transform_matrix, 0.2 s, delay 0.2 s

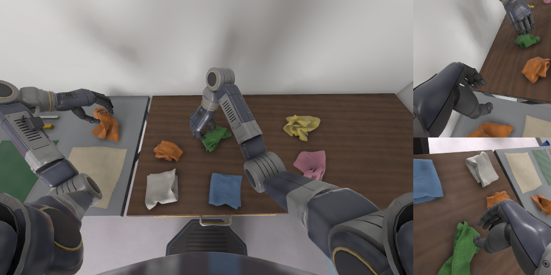R 480 -1 907, 12 -22 -97, -51 82 -25, 22, tips 15 28 124, 21 66 125, 4 65 126, -13 66 122, -28 68 110. L 495 372 1002, 15 -19 -97, -61 75 -25, 40, tips 15 -19 125, 21 -74 126, 4 -75 125, -12 -75 122, -28 -77 109. Base. Head 0 57. Camera 104 2 1471, 54 0 -84, 0 -100 0
right matrix: -0.849 -0.514 0.121 0.480 -0.528 0.820 -0.222 -0.001 0.015 -0.253 -0.967 0.907; gripper: 0.022; thumb: 0.015 0.028 0.124; index: 0.021 0.066 0.125; middle: 0.004 0.065 0.126; ring: -0.013 0.066 0.122; little: -0.028 0.068 0.110
left matrix: -0.779 -0.609 0.150 0.495 -0.627 0.754 -0.195 0.372 0.005 -0.246 -0.969 1.002; gripper: 0.040; thumb: 0.015 -0.019 0.125; index: 0.021 -0.074 0.126; middle: 0.004 -0.075 0.125; ring: -0.012 -0.075 0.122; little: -0.028 -0.077 0.109
base: 0.000 0.000 0.000
head: -0.001 1.001

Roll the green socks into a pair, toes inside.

right matrix: -0.825 -0.563 0.045 0.490 -0.565 0.821 -0.080 -0.019 0.008 -0.091 -0.996 0.915; middle: 0.004 0.065 0.125; ring: -0.013 0.066 0.121
left matrix: -0.779 -0.609 0.150 0.495 -0.627 0.754 -0.194 0.372 0.005 -0.245 -0.969 1.002; gripper: 0.039; ring: -0.012 -0.076 0.122; little: -0.028 -0.078 0.109
